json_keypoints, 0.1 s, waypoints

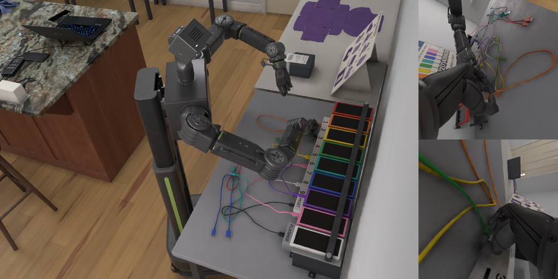R 580 25 1, 55 -7 -83, 13 99 0, 16, tips 14 20 90, 14 59 92, 5 37 62, -8 34 55, -18 33 50. L 473 181 141, 34 -6 -94, 18 98 0, 15, tips 14 -20 91, 14 -59 92, 6 -37 62, -8 -34 56, -17 -33 50. Base. Camera 199 -1282 1370, -5 70 -71, 99 -4 -11
{"right": {"points": [513.5, 33.3, 100.5, 577.4, 7.1, 0.8, 582.2, 42.3, 0.9], "thumb": [14.2, 19.7, 90.4], "index": [13.9, 59.0, 91.7], "middle": [5.3, 36.8, 62.4], "ring": [-8.1, 33.9, 55.0], "little": [-18.0, 33.0, 49.8]}, "left": {"points": [431.7, 188.7, 253.5, 475.9, 198.6, 141.0, 469.7, 163.9, 141.1], "thumb": [14.1, -19.8, 90.7], "index": [14.0, -58.8, 91.5], "middle": [5.5, -36.5, 61.9], "ring": [-8.0, -33.6, 55.5], "little": [-17.4, -32.9, 50.1]}, "base": [0.0, 0.0, 0.000]}

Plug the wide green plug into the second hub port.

{"right": {"points": [512.8, 33.4, 99.5, 577.5, 10.6, 0.1, 581.2, 37.5, 0.1], "thumb": [14.2, 24.7, 90.4], "index": [15.3, 51.4, 91.7], "middle": [5.4, 36.8, 62.6], "ring": [-8.1, 33.2, 54.5], "little": [-17.5, 33.2, 49.3]}, "left": {"points": [432.3, 189.4, 252.8, 476.5, 199.2, 140.3, 470.4, 164.6, 140.4], "thumb": [14.0, -20.0, 90.7], "index": [13.7, -59.2, 91.4], "middle": [5.6, -36.5, 62.0], "ring": [-8.1, -33.7, 54.9], "little": [-17.7, -32.9, 49.6]}}
